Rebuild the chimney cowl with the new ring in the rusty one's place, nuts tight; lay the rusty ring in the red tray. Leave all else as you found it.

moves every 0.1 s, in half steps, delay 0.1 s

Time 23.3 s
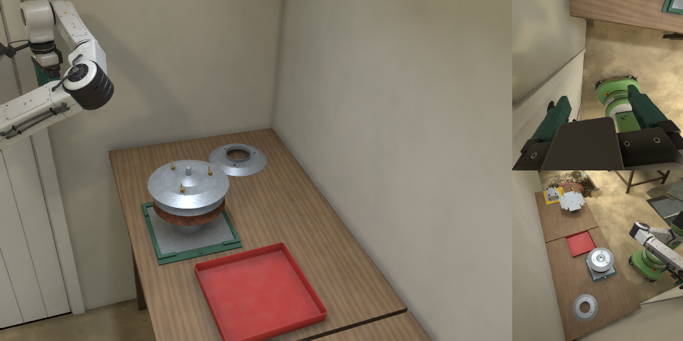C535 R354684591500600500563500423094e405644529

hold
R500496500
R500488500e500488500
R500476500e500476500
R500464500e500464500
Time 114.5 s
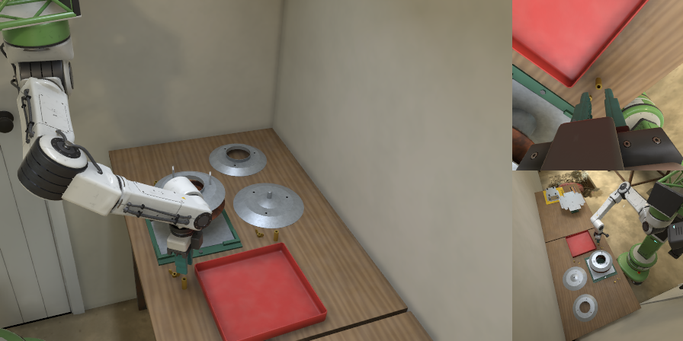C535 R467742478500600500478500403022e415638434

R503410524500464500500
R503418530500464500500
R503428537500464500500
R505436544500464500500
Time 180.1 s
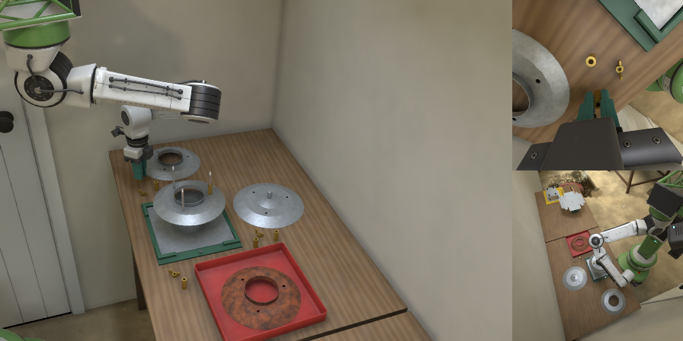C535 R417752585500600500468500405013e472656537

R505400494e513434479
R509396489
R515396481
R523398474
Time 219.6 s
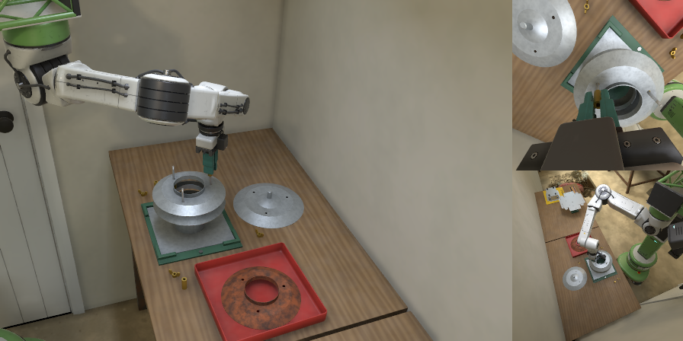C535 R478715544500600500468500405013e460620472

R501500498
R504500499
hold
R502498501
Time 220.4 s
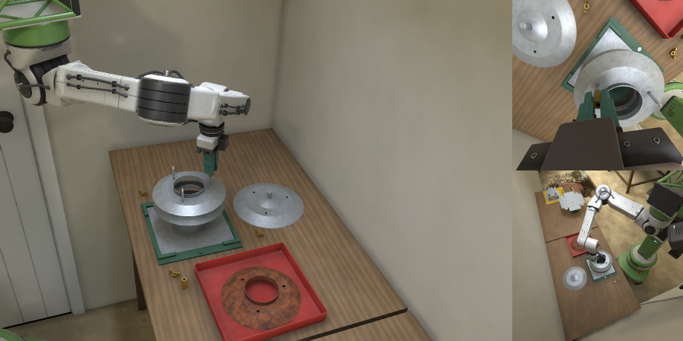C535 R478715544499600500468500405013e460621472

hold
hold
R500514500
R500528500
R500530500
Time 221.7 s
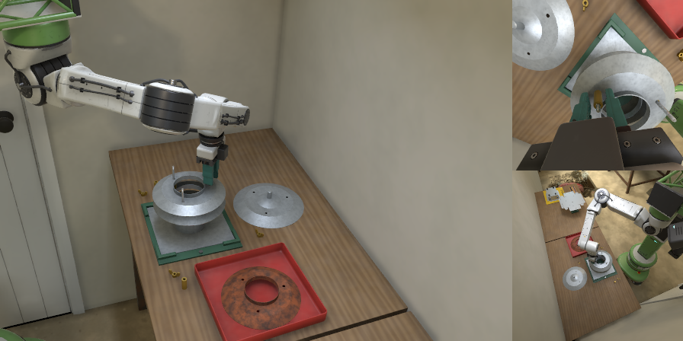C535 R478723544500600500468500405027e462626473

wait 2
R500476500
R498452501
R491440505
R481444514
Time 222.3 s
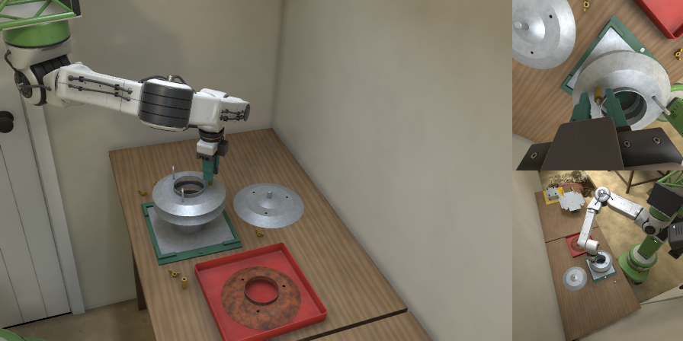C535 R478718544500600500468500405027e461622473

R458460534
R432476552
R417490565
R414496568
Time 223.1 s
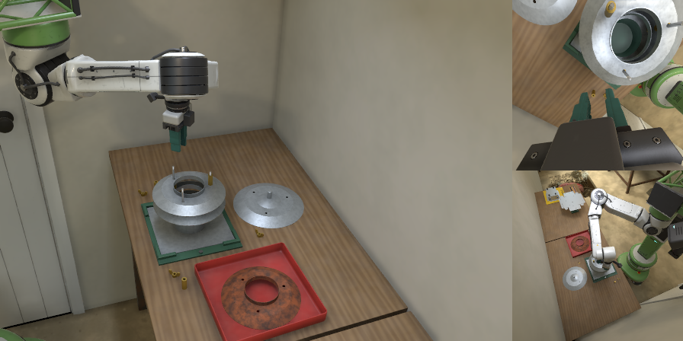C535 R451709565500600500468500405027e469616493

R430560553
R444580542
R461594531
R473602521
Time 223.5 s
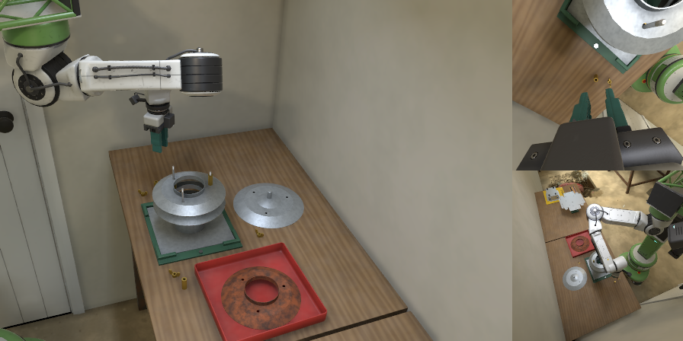C535 R437718576500600500468500405027e475626514

R483604512
R490600507
R495580504
R498554501
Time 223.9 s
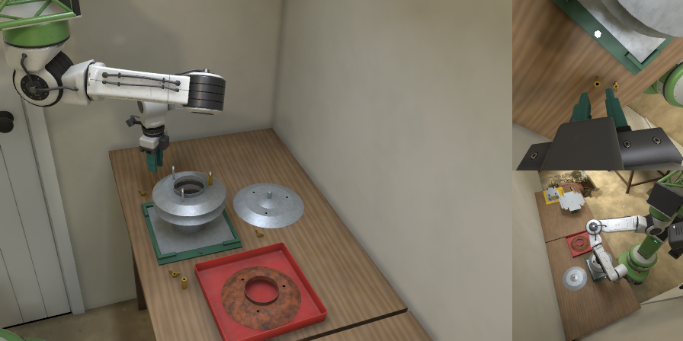C535 R432740580500600500468500405027e475644524

R499526498
R500508500
hold
hold
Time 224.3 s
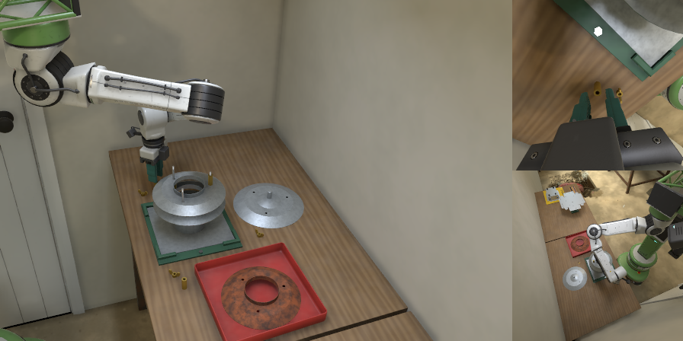C535 R431751580500600500468500405027e475649525

hold
hold
hold
R500498500
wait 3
R499516498
R499534498
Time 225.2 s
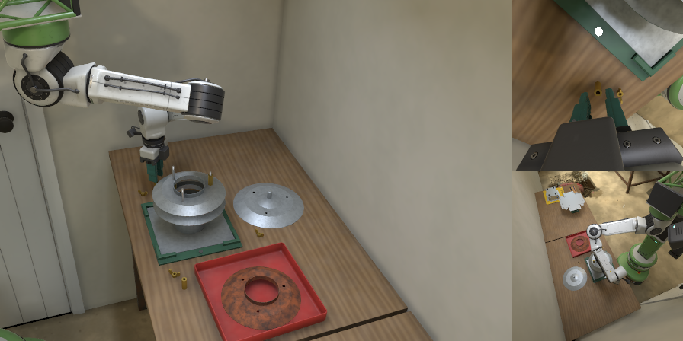C535 R431750580500600500468500405027e475649525

R500540500
R500536500
R500522500e496520499
Re497512497
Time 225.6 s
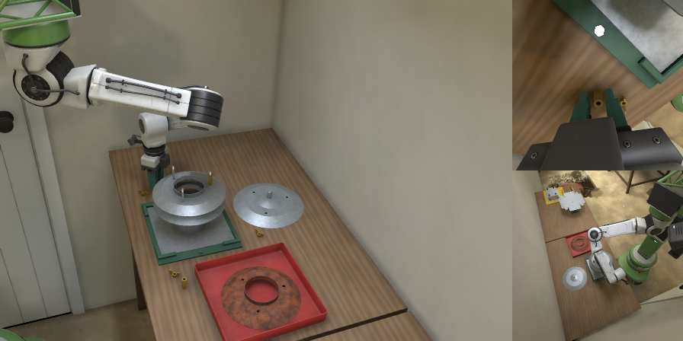C535 R431759580500600500468500405027e474654526

hold
R500498500500500500482
hold
hold
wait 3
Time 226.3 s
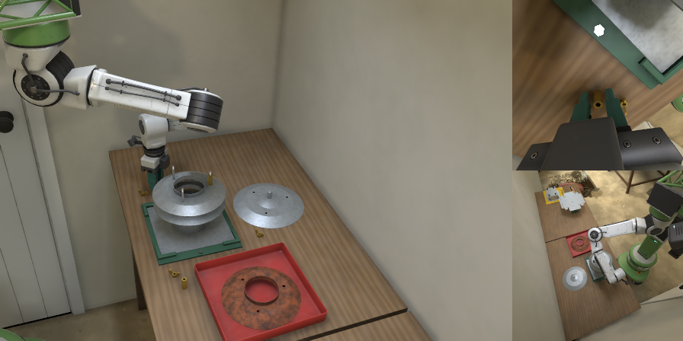C535 R431759580500600500468500405027e473655525

hold
hold
hold
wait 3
R500476500
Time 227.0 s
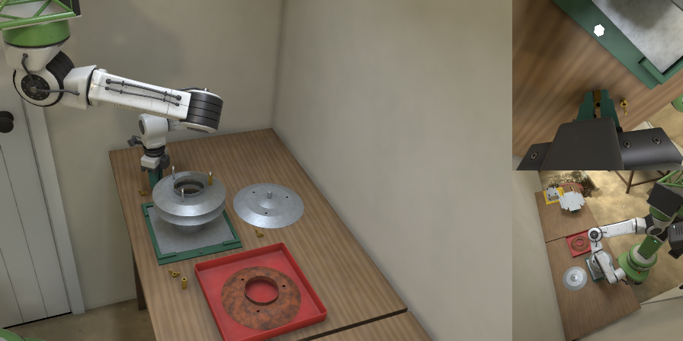C535 R431759580500600500468500405013e473655525

R500448500
R500422500
R499408498
R503396495
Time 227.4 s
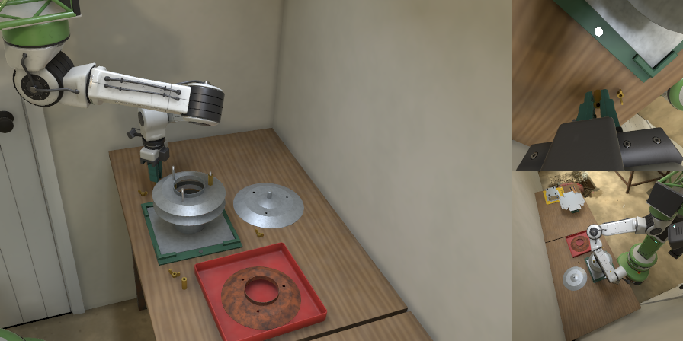C535 R431749580500600500468500405013e475648524

R506390492
R510390484
R513392475e492420446
R522398462
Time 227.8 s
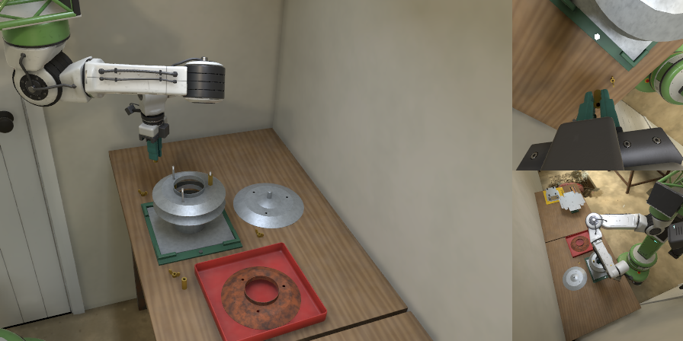C535 R432729579500600500468500405013e475630519

R532410448
R542430433
R550454418
R557480412
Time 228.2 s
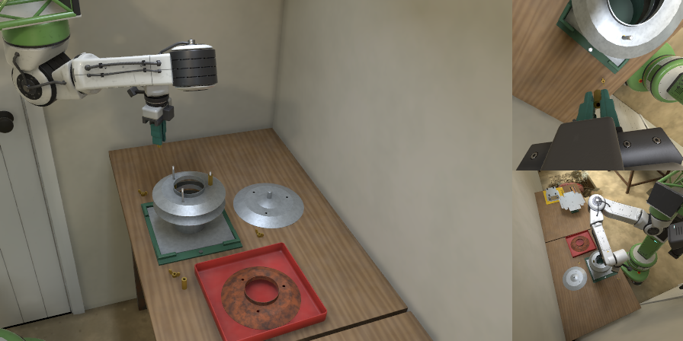C535 R438709570500600500468500405013e471615500

R553502413
R540518433
R523526459
R512518484
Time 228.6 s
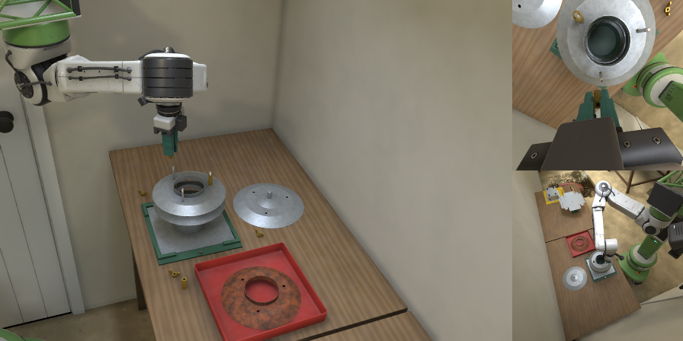C535 R450706551500600500468500405013e461612477

hold
R500500500
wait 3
R500502500
R500506500
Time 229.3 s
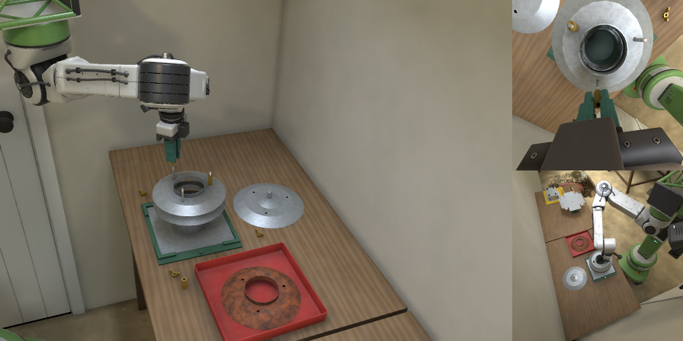C535 R451709548500600500468500405013e460613475

R500508500
R500510500
R500510500
R500510500
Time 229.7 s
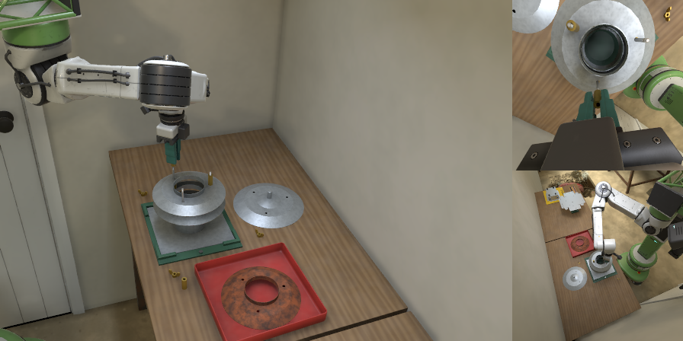C535 R451710548500600500468500405013e461614476

R500510500
R500512500
R500512500
R500510500
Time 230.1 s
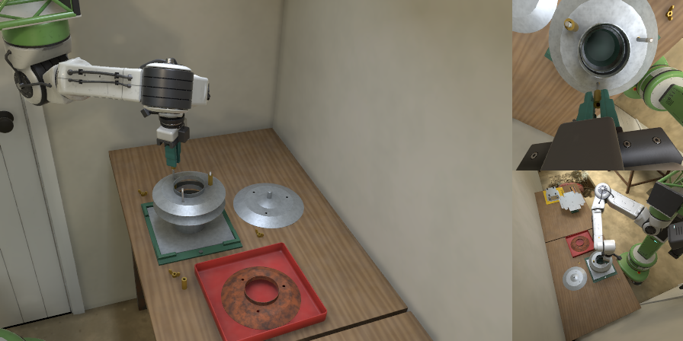C535 R451713549500600500468500405013e462616476

R500508500
R500500500
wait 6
R502502501
R501502502
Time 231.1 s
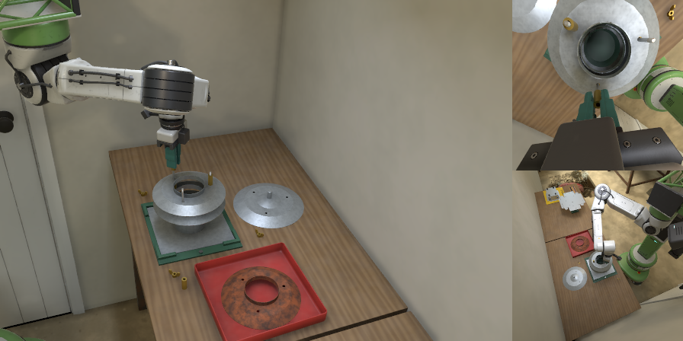C535 R451714549500600500468500405013e462617476

hold
R498502501
hold
R498502499
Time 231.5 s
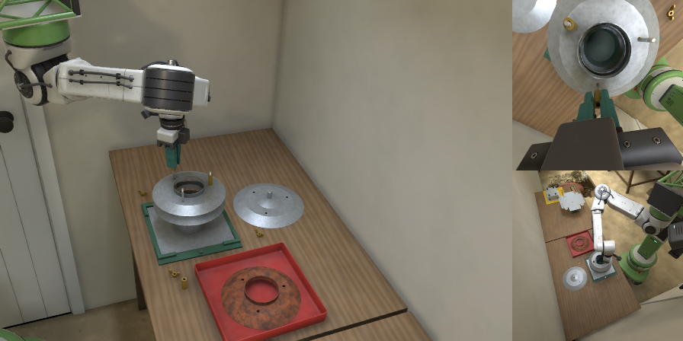C535 R451714549500600500468499405013e462617477

R497502497
R499502496
R503500497
R504500499
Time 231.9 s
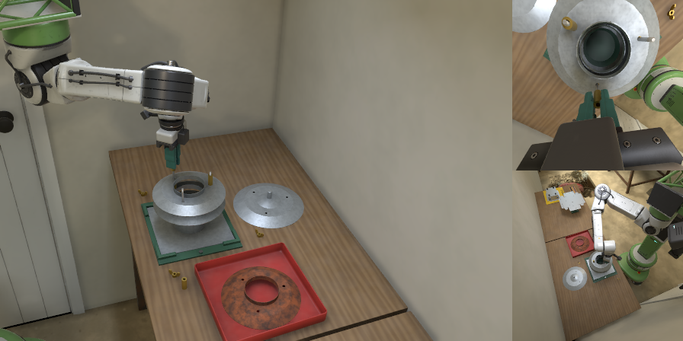C535 R451714548500600500468500405013e462617476

R504500501
hold
R502500501
R501500502
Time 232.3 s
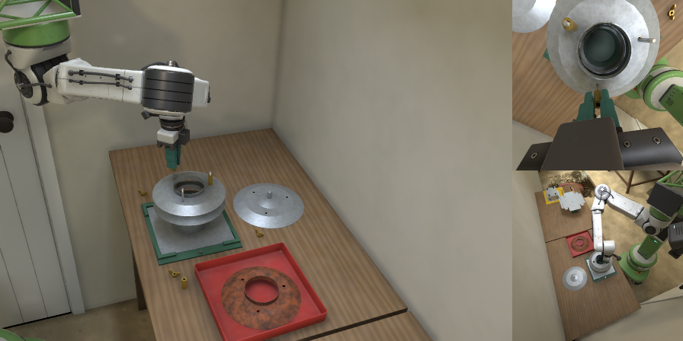C535 R451714548499600500468500405013e462617476

hold
R500498500
hold
hold
hold
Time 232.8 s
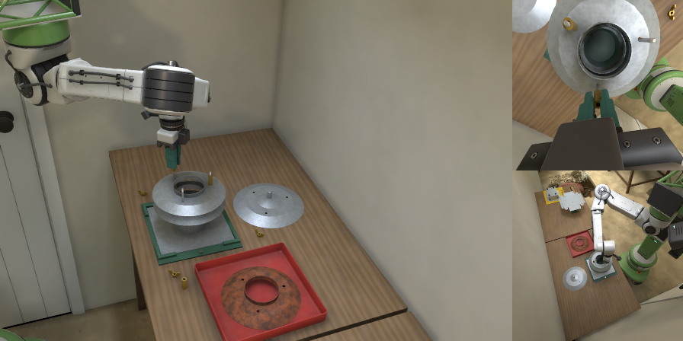C535 R451714549500600500468500405013e462617477

R500514500
R500528500
R500532500
R500526500
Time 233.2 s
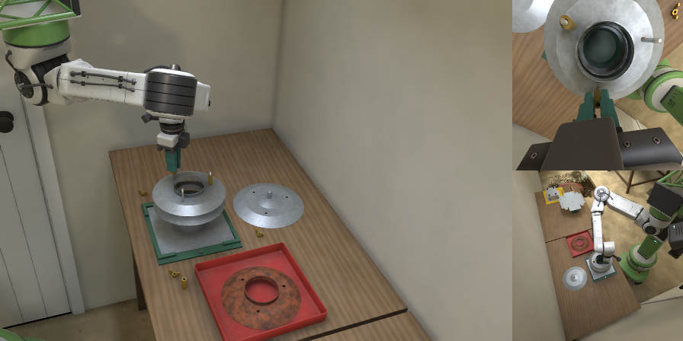C535 R451718549500600500468500405013e463619477

R500520500
R500514500500500500514
hold
R500502500
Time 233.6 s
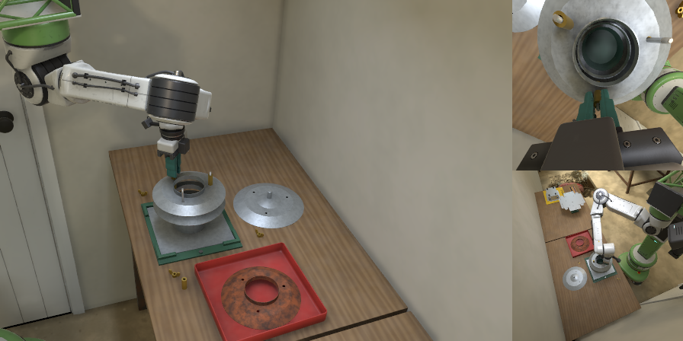C535 R451722549500600500468500405013e464623478

hold
hold
hold
hold
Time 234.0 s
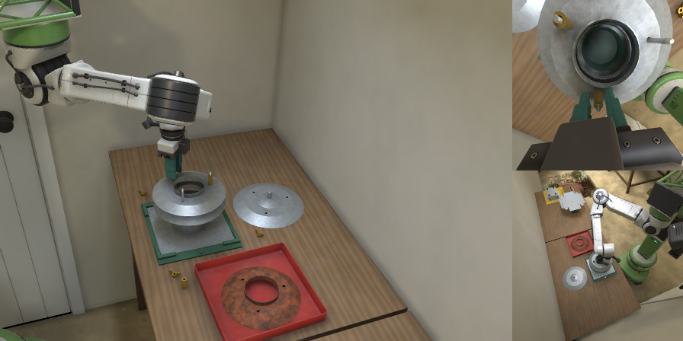C535 R451722549500600500468500405027e464623478

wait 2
R500476500
R499452498
R501440489
R505444475
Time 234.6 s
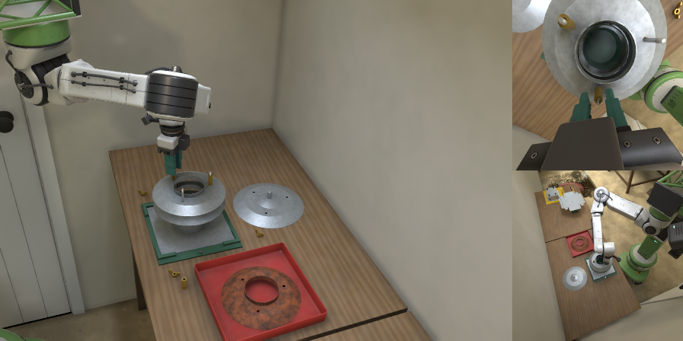C535 R451717548500600500468500405027e463619477

R513460446
R520478414
R521492397
R522498393
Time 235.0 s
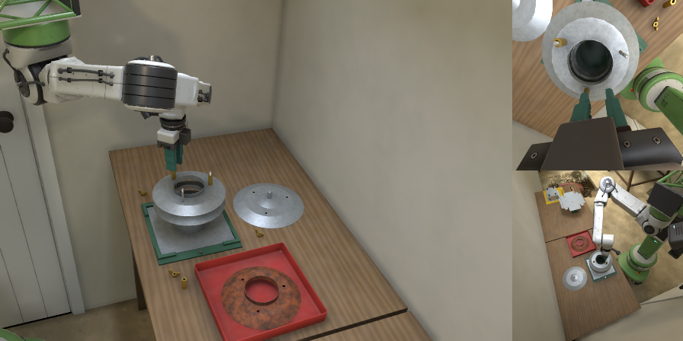C535 R453709540500600500468500405027e452611465

R524500392
R523500390e403510423
R523504390e401528424
R524508392e410524440
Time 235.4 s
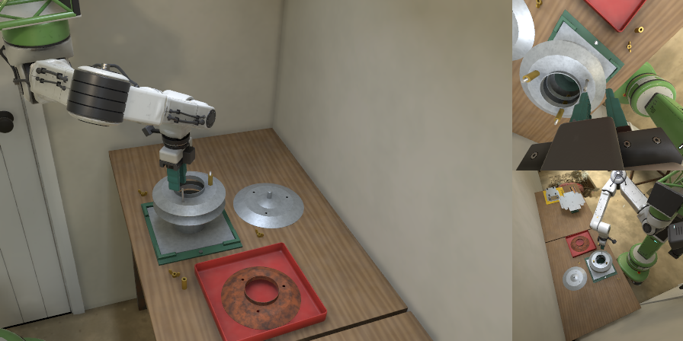C535 R459708514500600500468500405027e433609447

R521522397
R520540402
R519560413
R515576426
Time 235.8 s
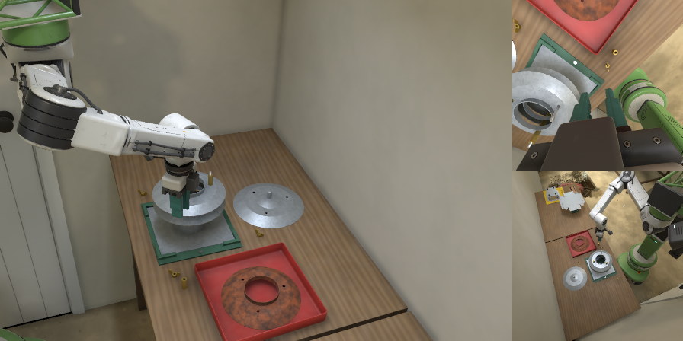C535 R464713492499600500468500405027e417615437

R510590445
R509598460
R506602473
R504598484
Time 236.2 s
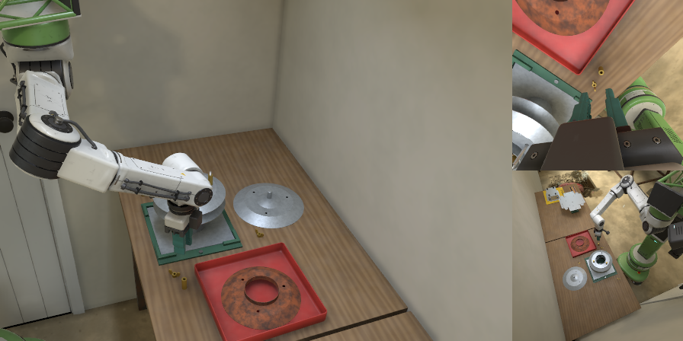C535 R466732479499600500468500405027e415628434

R502578493
R501554498
R499528498
hold
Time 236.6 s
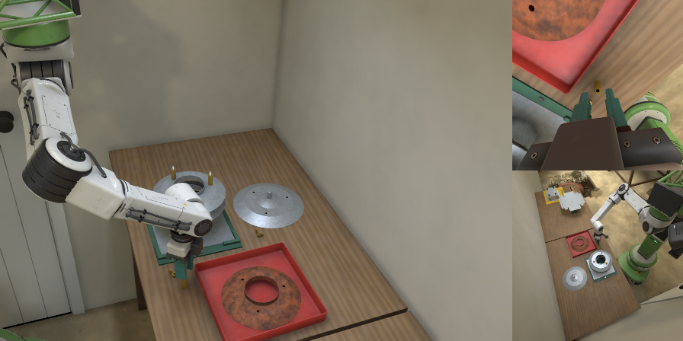C535 R467749477500600500468500405027e417640435

R500500500
hold
R500502500
R500516500
R498532501
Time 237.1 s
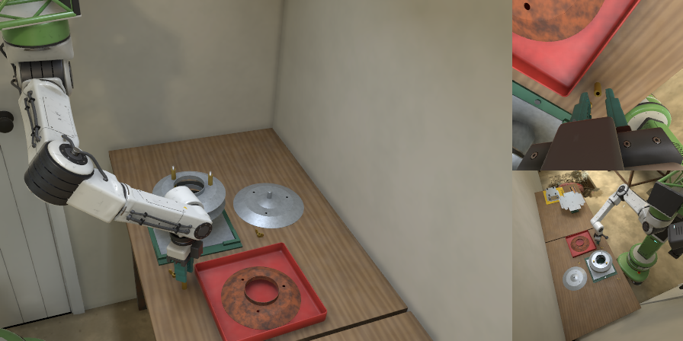C535 R467751477500600500468500405027e418641435

R499538502e501534504
R500534500
R500520500
hold
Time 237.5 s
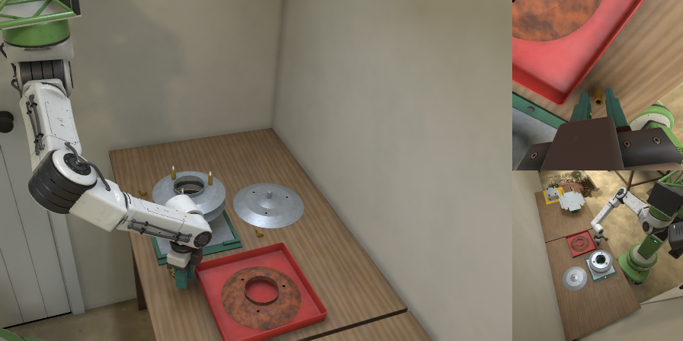C535 R467757477500600500468500405027e418647436

R500500500
R500500500500500500482
hold
hold
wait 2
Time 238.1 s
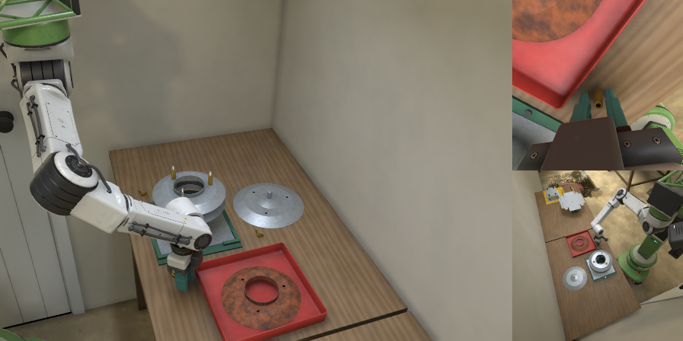C535 R467759477500600500468500405027e418648436

hold
hold
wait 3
R498476501
R498452501
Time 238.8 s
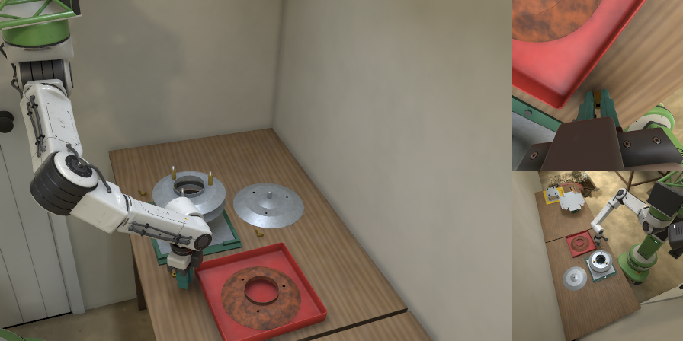C535 R467759477500600500468500405013e418648436

R499430498
R502414501
R500402506
R497398511e479430494
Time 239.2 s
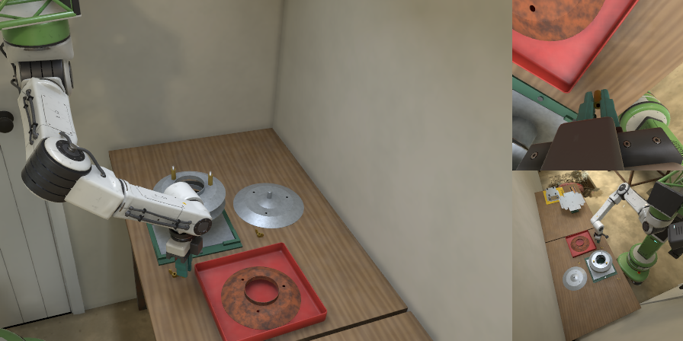C535 R467745477500600500468500405013e417637435

R498398520
R499400530
R496406543
R492412557
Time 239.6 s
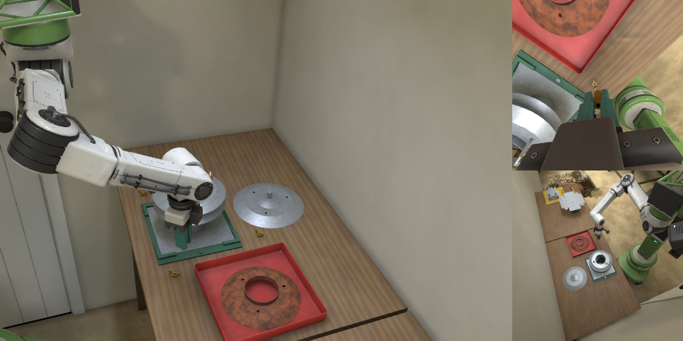C535 R466723481500600500468500405013e414622435

R491426572
R491444586
R490464597
R489478602
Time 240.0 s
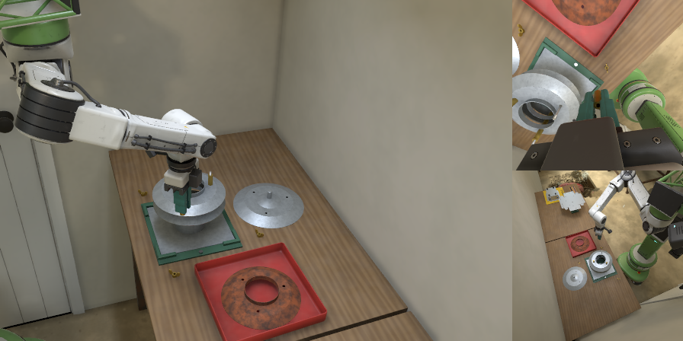C535 R465709493500600499468500405013e419610439

R487494600
R489506593
R492518569
R496526541
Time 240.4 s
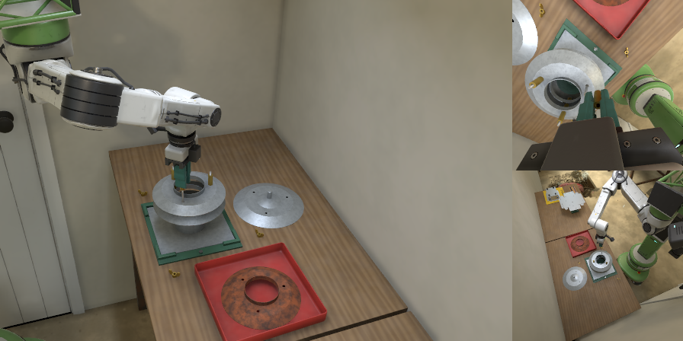C535 R462705515500600499468499405013e435610449

R497518518
hold
hold
hold
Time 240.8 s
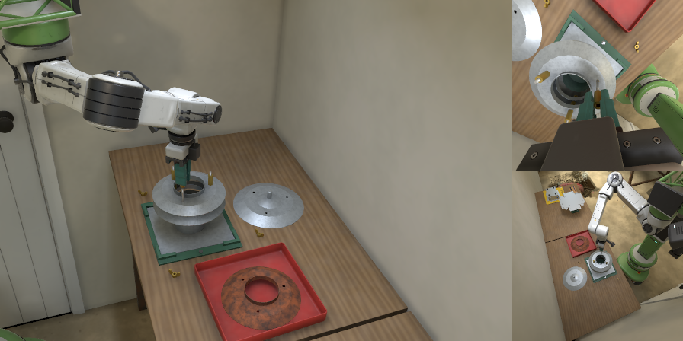C535 R461709523500600500468500405013e441613452

R500500500
R500504500
R500508500
R500510500
R500510500
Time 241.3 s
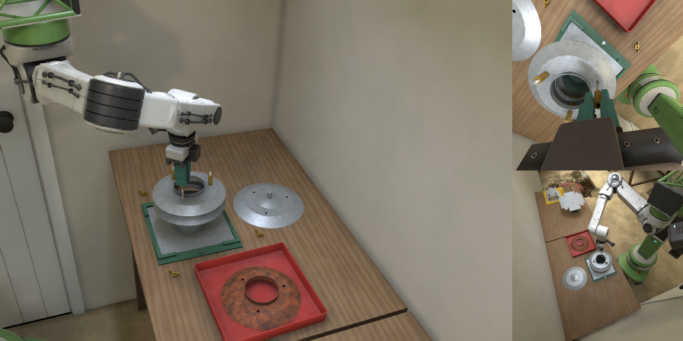C535 R461710523500600500468500405013e441613452

R500510500
R500510500
R500510500
R500510500
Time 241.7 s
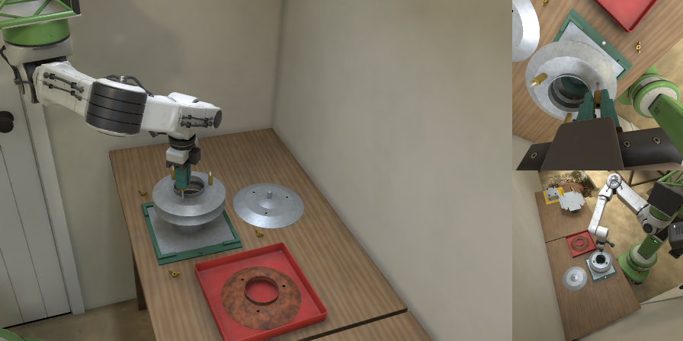C535 R461713523500600500468500405013e442615452

R500512500
R500510500
R500500500
hold
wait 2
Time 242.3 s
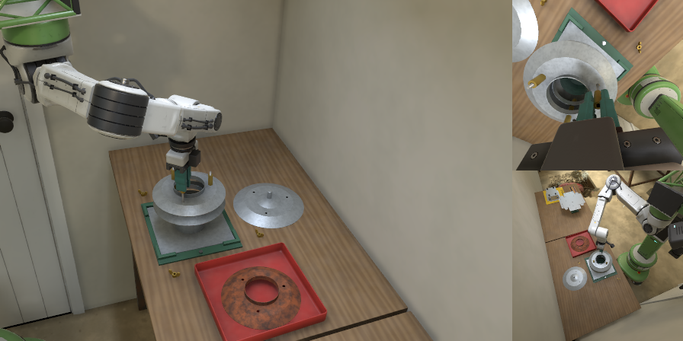C535 R461714523500600500468500405013e443616453

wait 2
R501500502
R501502502
R501502502
R499502502
R498502501
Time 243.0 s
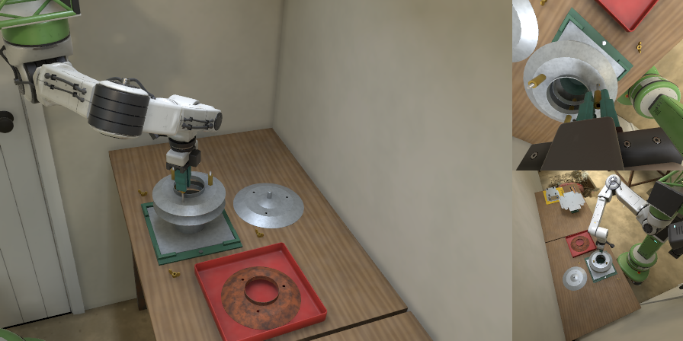C535 R461714523500600500468499405013e443616453

R498502499
R497502497
hold
R501500498
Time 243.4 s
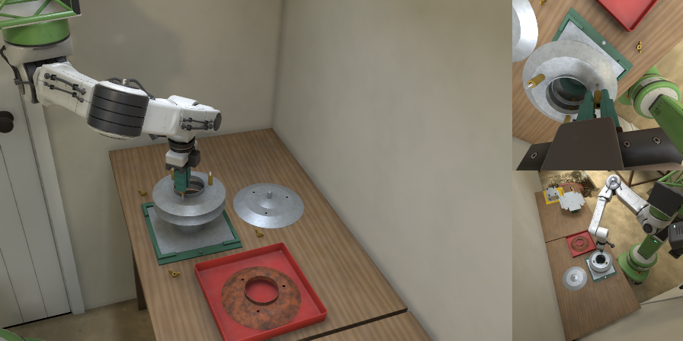C535 R461714523500600500468500405013e443616453

hold
R504500499
hold
R502500501
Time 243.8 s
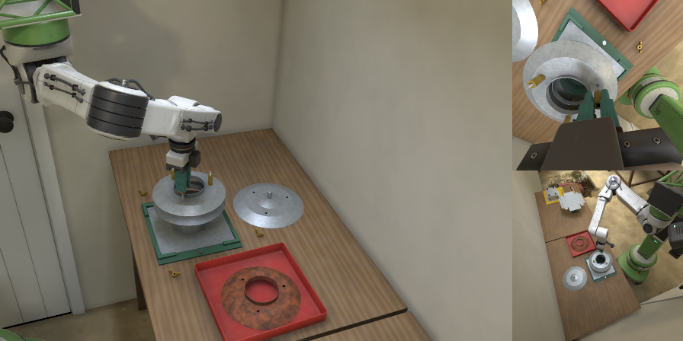C535 R461715523500600500468500405013e442617452

hold
hold
R500498500
hold
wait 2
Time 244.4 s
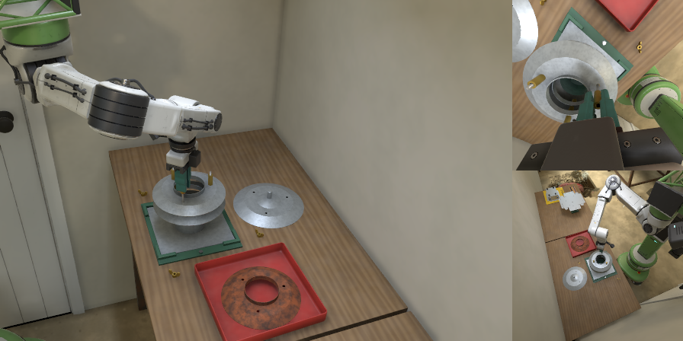C535 R461715523500600500468500405013e443617453

R500514500
R500530500
R500532500
R500524500
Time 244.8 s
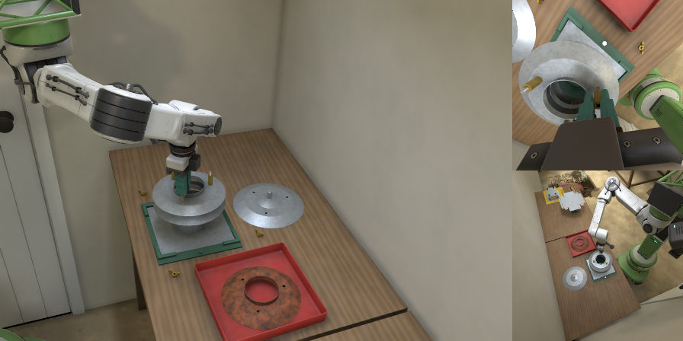C535 R461719523500600500468500405013e444619453

R500518500
R499514498500500500514
R500508500
hold
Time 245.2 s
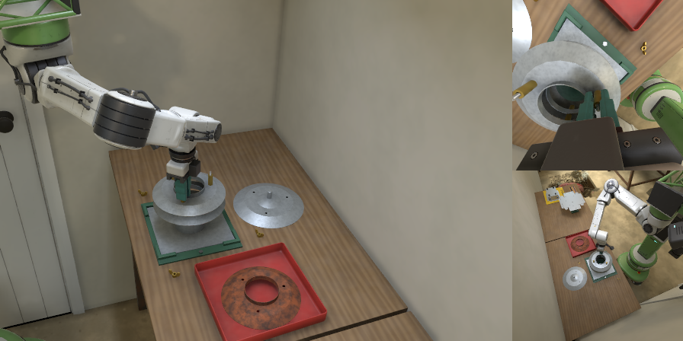C535 R461722523500600500468500405013e445622453

R500500500
hold
hold
hold
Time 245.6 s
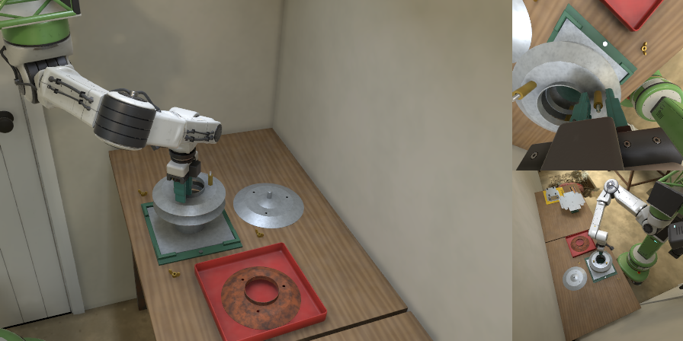C535 R461723523500600500468500405027e445622453

hold
R498476501
R500452500500500500503
R507442504
R519444513
